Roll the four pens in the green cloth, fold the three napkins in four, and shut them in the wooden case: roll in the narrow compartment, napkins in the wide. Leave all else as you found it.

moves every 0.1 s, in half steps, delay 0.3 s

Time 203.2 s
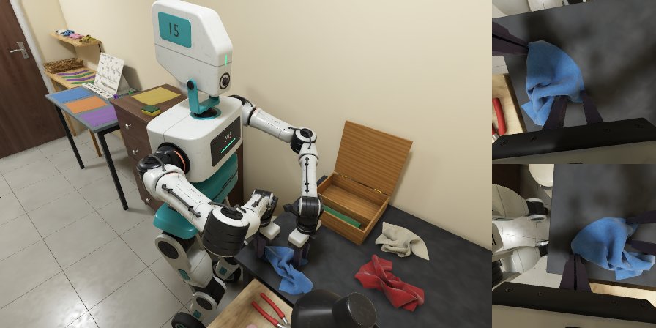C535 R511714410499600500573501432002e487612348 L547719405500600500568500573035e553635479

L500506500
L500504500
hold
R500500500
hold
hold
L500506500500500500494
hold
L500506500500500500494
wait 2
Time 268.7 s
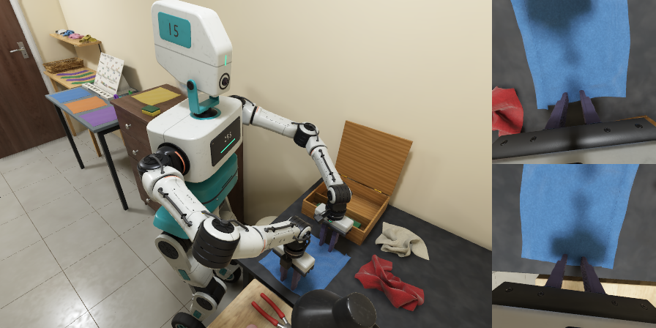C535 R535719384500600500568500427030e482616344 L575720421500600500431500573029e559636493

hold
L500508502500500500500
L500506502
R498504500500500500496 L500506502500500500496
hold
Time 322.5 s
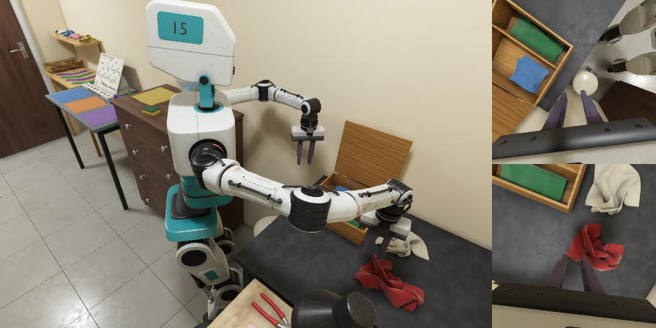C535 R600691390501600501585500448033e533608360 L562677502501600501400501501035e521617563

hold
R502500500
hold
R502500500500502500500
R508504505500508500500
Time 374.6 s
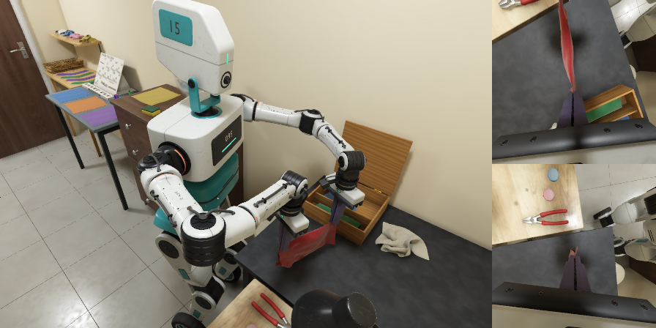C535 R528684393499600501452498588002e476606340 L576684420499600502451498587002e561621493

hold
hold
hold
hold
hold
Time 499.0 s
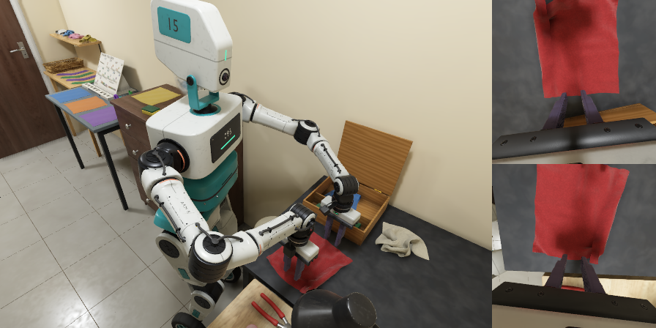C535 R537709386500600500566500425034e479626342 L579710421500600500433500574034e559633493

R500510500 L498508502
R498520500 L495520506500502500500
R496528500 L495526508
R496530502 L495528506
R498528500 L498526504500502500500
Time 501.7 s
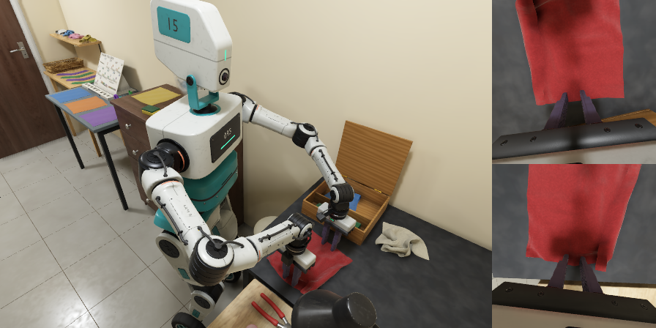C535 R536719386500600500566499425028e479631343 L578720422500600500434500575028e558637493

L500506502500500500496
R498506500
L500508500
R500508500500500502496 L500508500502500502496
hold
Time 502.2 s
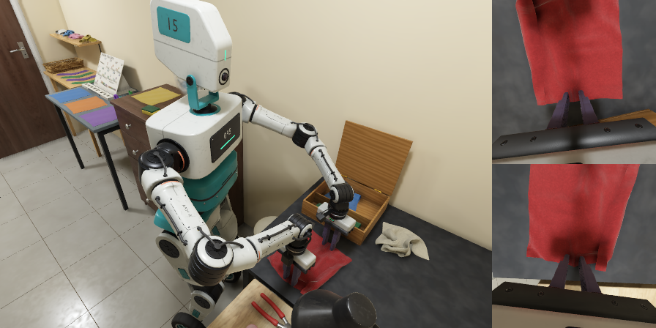C535 R536719386501600500566500425024e479631343 L578720422500600500434500575024e558637493

L500508502500500500500
hold
R498508500500500500496 L500508502500500500495
hold
hold
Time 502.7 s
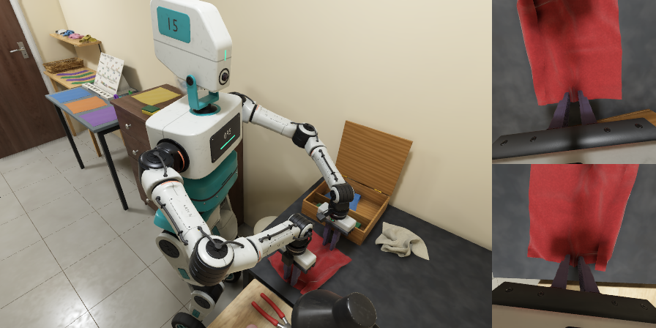C535 R536719386500600500566500425020e479631343 L578720422500600500434500575021e558637493

hold
R498508500502500500495 L500508502502500502496
hold
R498506500 L500506502500500500500
R498506500500500502500
R498508500500500502497 L500508502500500500497
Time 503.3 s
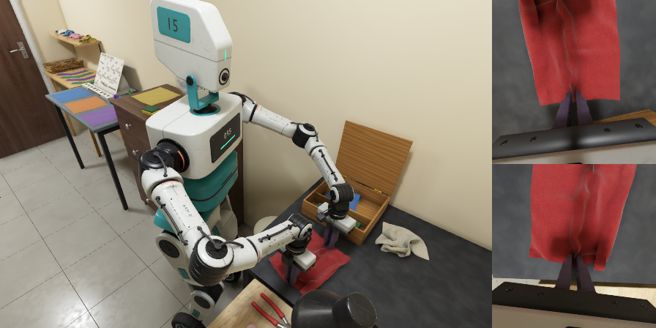C535 R537719386501600500566500425012e478631343 L578720422500600500434500575012e558637493

hold
hold
hold
R498506500500500500497 L500508502502500500497
hold
R498506500500500502505 L500508502500500502505
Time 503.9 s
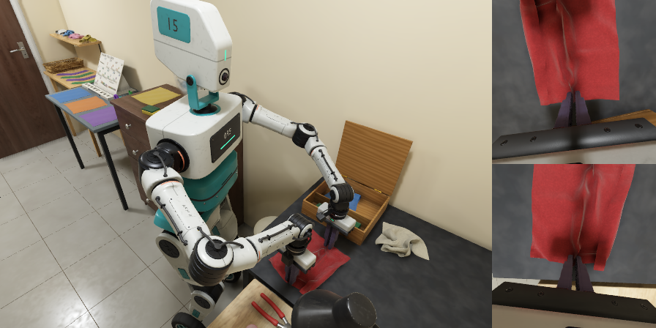C535 R537719386501600500566500425008e479631343 L578720422500600500434500575008e558637493

hold
R498506500500500502495 L500506502500500500495
R498508500
L500508502
hold
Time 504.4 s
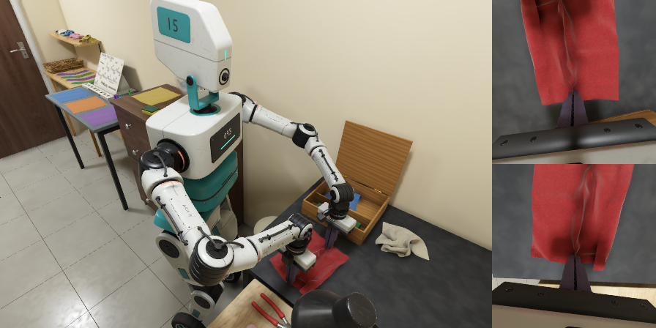C535 R537719386500600500566500425004e479631343 L578720422500600500434500575002e558637493

R498506500502500500500
hold
R498508500
hold
hold
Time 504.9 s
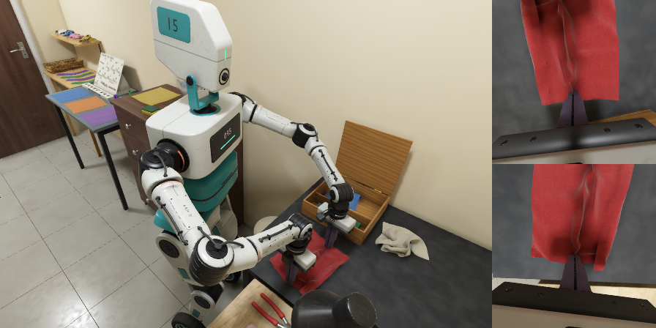C535 R537719386500600500566500425002e479631343 L578720422500600500434500575002e558637493

hold
R498502502 L500502502
R498494502 L500494502
R498484500 L500484502
R498476500 L500474500
R498470500 L500466500
R500464500500500502500 L500462500502500502500
R500458500 L500458502
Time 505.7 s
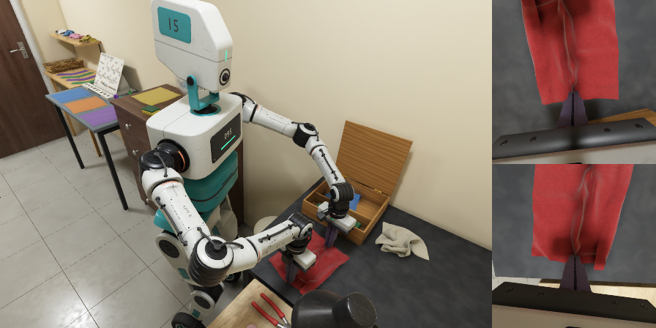C535 R536718386500600500566500425002e478630343 L578718422500600500434500575002e558636494

R500452500 L500452502
R498448498500498500500 L498446502500498500500
R500442496500496500500 L498444500500496500500
R502440496500496502500 L498440500500496500500
R502440496500496502500e502468498 L496440502500496500500
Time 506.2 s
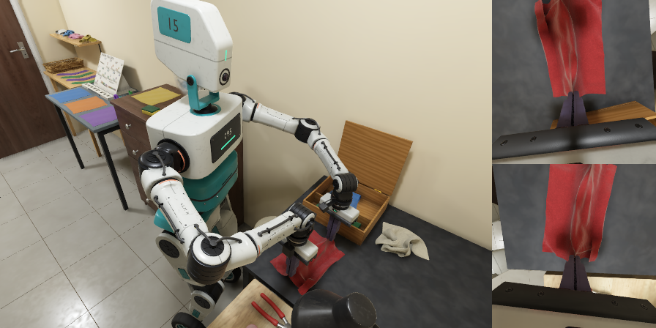C535 R536707386500600500566500425002e478626341 L578707423499600501434499575002e560631495

R503442494500496500500e498466496 L496442502
R503446494 L498446500502498500500e502470498
R503452494500498500500 L498452500502498502500e502466496
R502458496 L498458500500498500500e502476498
R500478498 L498478502500498500500e502490504
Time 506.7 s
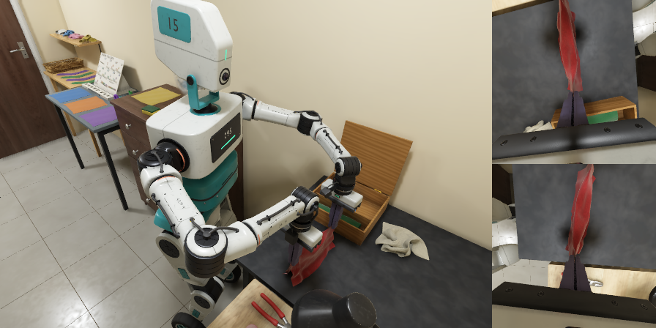C535 R536691385500600500569500427002e477618340 L577691423500600500432500573002e562624496

R500492500 Le500498500
hold
hold
hold
hold
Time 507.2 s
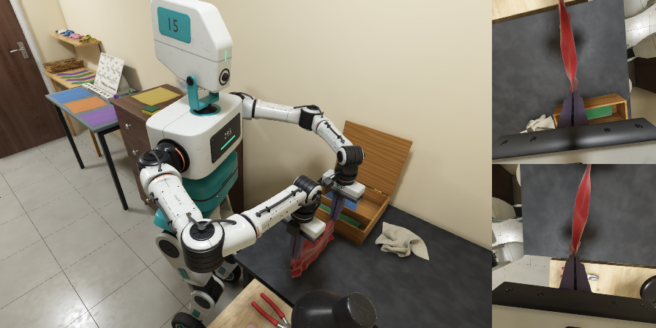C535 R537682384500600500569500428002e477613340 L577682423500600501430499572002e562619496

hold
hold
hold
hold
hold
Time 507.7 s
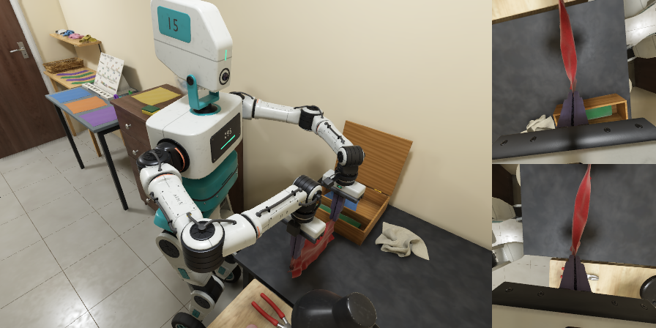C535 R537682384500600500569500428002e477613340 L577682423499600501430499572002e562620496

hold
hold
hold
hold
hold
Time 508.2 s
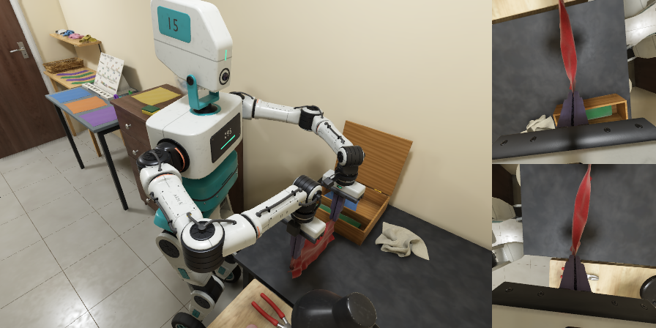C535 R537682384500600500569500428002e477613340 L577682423499600501431499572002e562620496

hold
hold
hold
hold
hold
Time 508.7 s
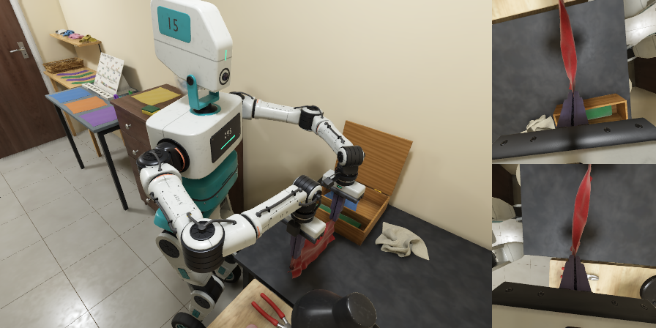C535 R537682384500600500569500428002e477613340 L577682423499600501431499572002e562620496

hold
hold
hold
hold
R507510495500498500500 L500508498500498500500
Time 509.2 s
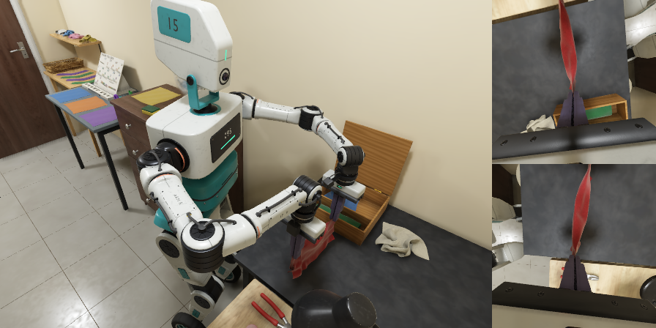C535 R537682384500600500569500428002e477613340 L577682423499600501431499572002e562620496

R511520489500496500500 L500518496
R511524489500496500500 L502526496500496500500
R509524491498496500500 L502526498
R507524495498496500500 L500524498498496498500
R504524496500494498500 L498524498498496498500
R500522500 L498522502500496500500
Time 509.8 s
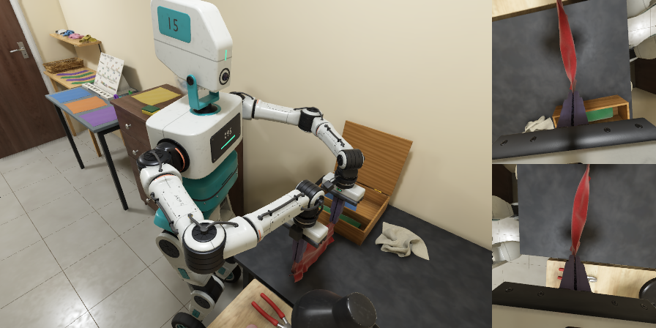C535 R538686383499600500571501429002e477615340 L577686422499600501429499571002e562621496

R496518504500498500500 L495518506500496500500
R487516513 L487514513
R478514522500498500500 L478512520
R473510525 L475510525
R471506527 L473508527
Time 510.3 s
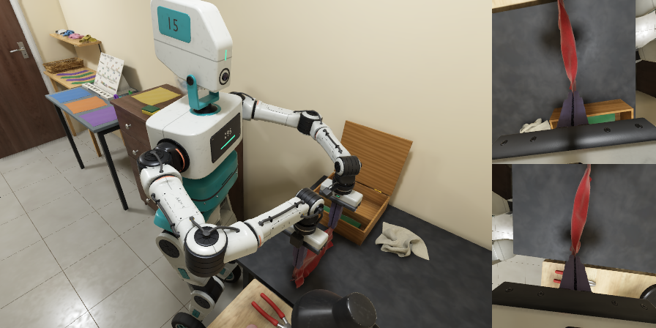C535 R539692382500600500573500432002e477618340 L576692423500600500427500568002e562625496

R469508529 L468510531e506498535
R464514532 L464514534e504504533
R464520532 L466518533e502510532
R468526531 L468526531
R471530529 L471532529
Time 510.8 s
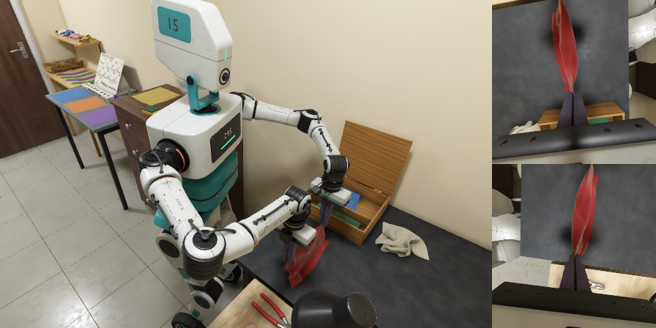C535 R532695389500600500574499433002e476620339 L569695429501600500427501568002e563626504

R473532525 L473532525
R475534523 L475534523
R478536522 L478536522
R480538520 L480538520
R482536518 L482536518
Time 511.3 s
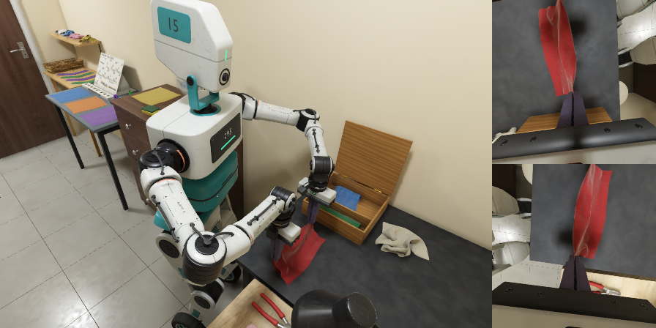C535 R523702397500600500574500432002e476624340 L561702437500600500427501568002e563630512

R482532516e505512507 L484532516
R484528514 L484528514
R487522513 L487524513
R487520511 L487520511
R491516509 L489514509
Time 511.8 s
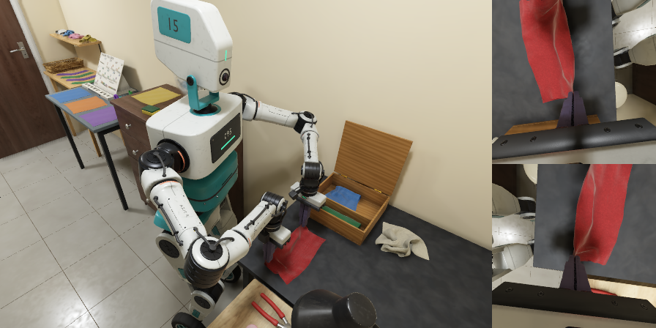C535 R518712402500600500574500432002e476629341 L555712443500600500427500568002e562635517

R491512509 L491512509
hold
L498502502
hold
hold
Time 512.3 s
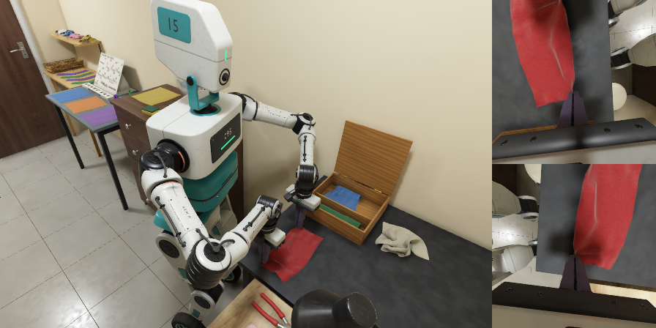C535 R514717405500600500574500432002e477632342 L552717445500600500427500568002e561638519

hold
R504488496 L504486496
R509474495 L509472495
R509462495 L509462493
R509456495 L509458495
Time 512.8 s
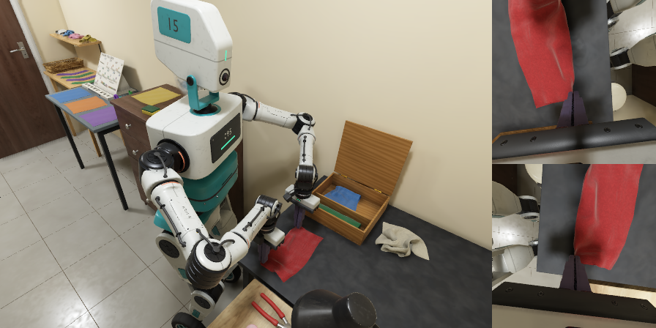C535 R514717405500600500574500432002e477632342 L552717446500600500427500568002e561638519

R506452497500500502500 L508452497
R506446501 L506446501502500502500
R503436506504500504500 L504436504504500504500e508464499
R501428510505500507500 L501428510505500507500e508460499
R498428514505500507500 L498428516507500507500e506464501
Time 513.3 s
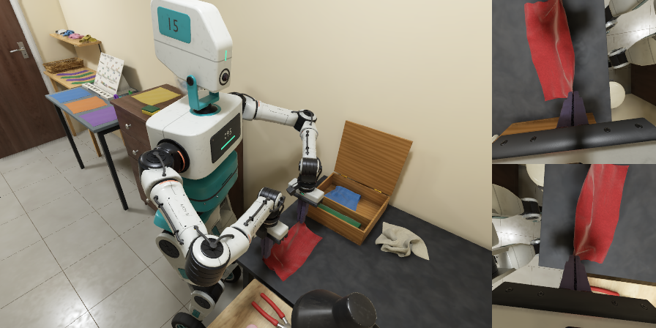C535 R516707404500600500574500432002e477627341 L554707444500600500427500568002e562633519

R494436519507500507500 L494436519507500507500e504470500
R487458527509500509500 L487458527509500509500
R478480534511500511500 L478480536511500511500
R465492548513500513500 L465492548513500513500
R451496563513500513500 L451496561515500514500
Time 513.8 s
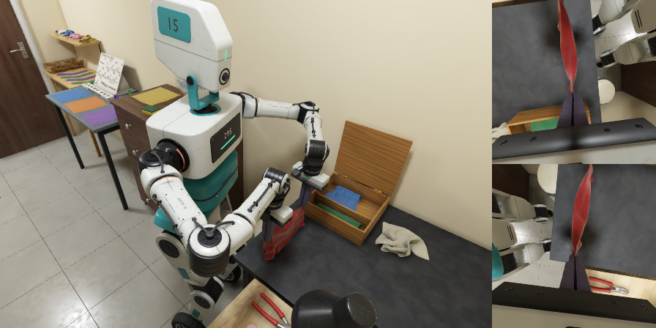C535 R516688407495600504573506432002e479619341 L554688447495600504427494568002e564624519

R447500565513500513500e517508512 L445500564515500514500
R447504561514500516500 L445504562515500514500
R448512555514500516500 L448514555514500516500e496508522
R451522547515500514500 L453522547514500516500
R464530532511500509500 L464530532511500511500
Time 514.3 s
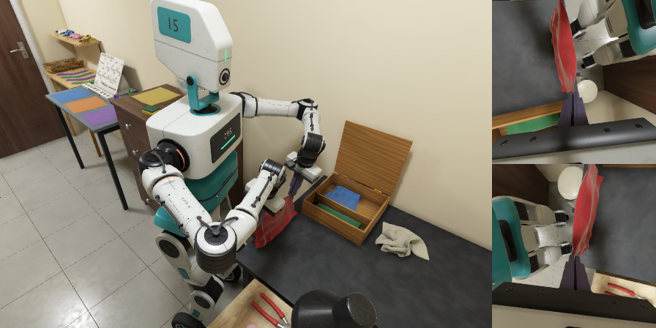C535 R505685421484598515572522434002e482620344 L543685461484598515429478566002e563624525

R482534516507500507500 L482534516507500507500
R493538507504500504500 L493538505
R498544502 L498542502
R500544500 L498544502
R500538500 L500540502
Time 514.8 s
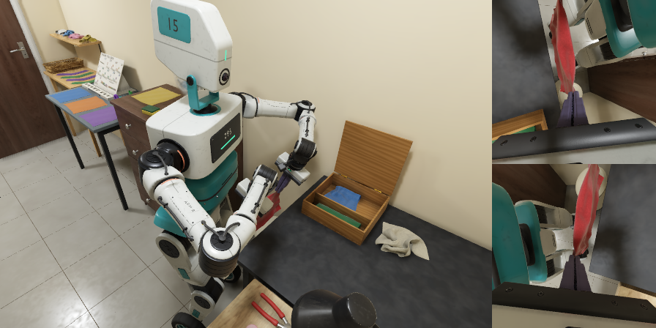C535 R495692431473593525569537437002e483627346 L532692472473593525432463563002e562628529

R500522500 L500524500
hold
R500500500
hold
hold
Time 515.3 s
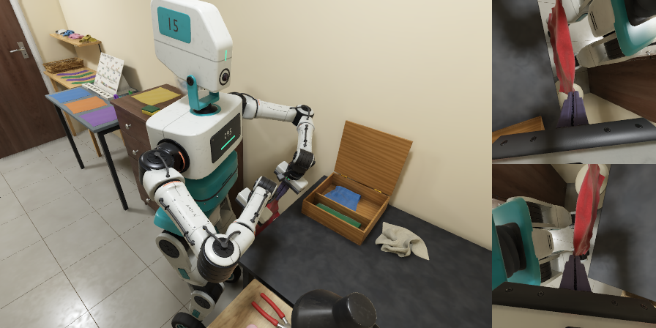C535 R494702432472593525568538437002e482633346 L532702472473593526432463563002e561633529

hold
hold
hold
hold
hold
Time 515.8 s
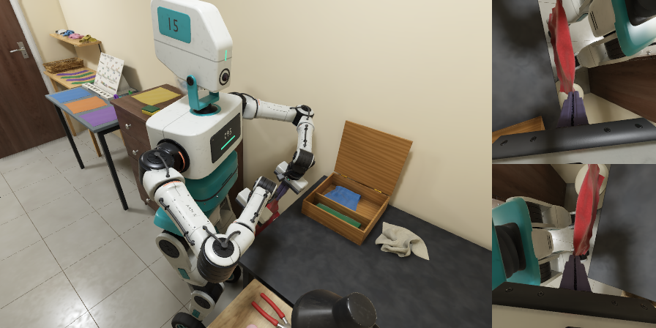C535 R494702432472593525568537437002e482633346 L532702472473593525432463563002e561633529

hold
hold
hold
R500500498 L502500498
R507500493498500498500 L507500493498500500500
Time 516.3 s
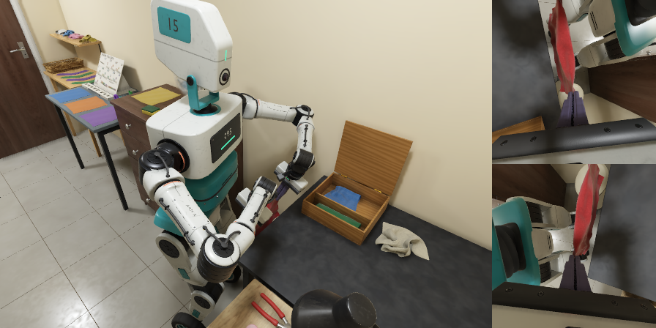C535 R494702432472593525568537437002e482633346 L532702472473593525432463563002e561633529

R516500486496500496500 L514500485496500498500
R520500482496500496500 L520500480494500495500
R522500478494500495500 L522500478495500493500
R525500477493500493500 L525500477495500493500
R527500475493500493500 L527500473493500493500
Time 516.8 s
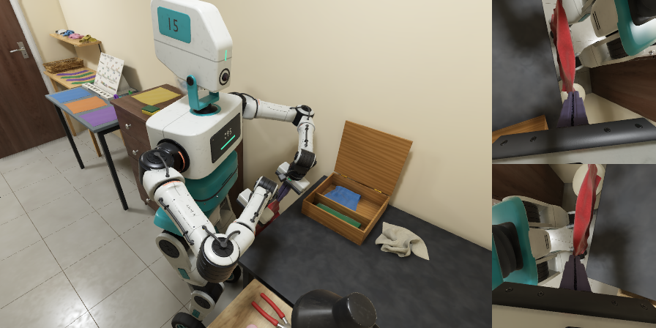C535 R496702429474594523569535437002e482632346 L534702470474594524432465564002e561633528

R529502471491500491500 L531500471491500491500
R534504469489500489500 L534502469489500487500
R536504468489500487500 L534504467487500487500
R536504466487500487500 L536504466487500487500e503492494
R534506462487500487500 L536506464487500487500e503492492
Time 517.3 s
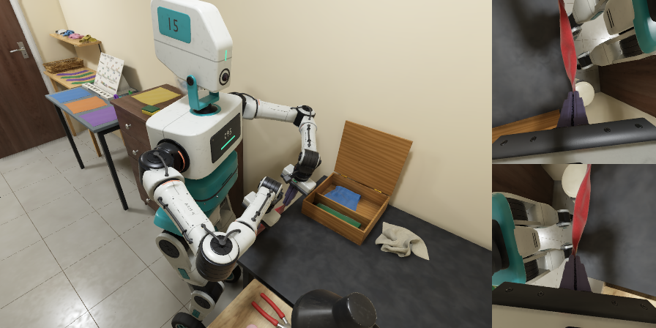C535 R504702423481597517571525435002e482630345 L542702463481597518429474566002e562632526

R534506462487500487500 L534506462487500487500
R535508460487500487500 L535508460487500487500
R535508460487500489500 L535508458487500489500
R533510459491500491500e495486493 L533510459489500491500
R533510459493500493500e493492493 L533510459493500493500
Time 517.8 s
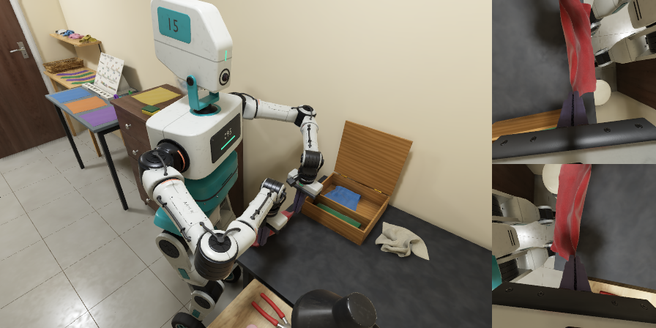C535 R514703413493600506573509433002e481627344 L551703453493600507427491568002e562631524

R531510459496500496500e489500493 L530512461496500496500
R528512463e489502493 L528512463
R528514465e492500495 L528512465
R526514467 L526514467
R524516468 L524516468
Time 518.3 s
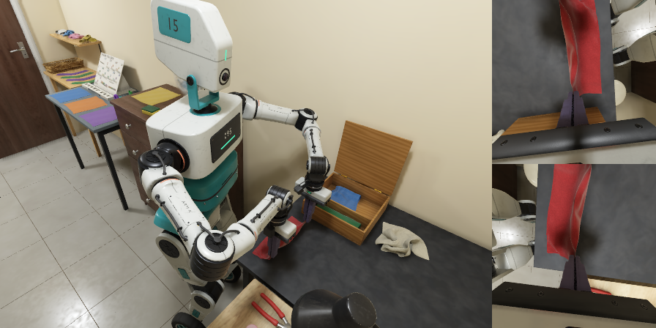C535 R523706402500600500574500432002e480625343 L560706442500600500427500568002e562632518

R523518472 L521518472
R521522476 L519520476
R519522478 L519522478
R514522481 L516522480
R512520483 L514520481
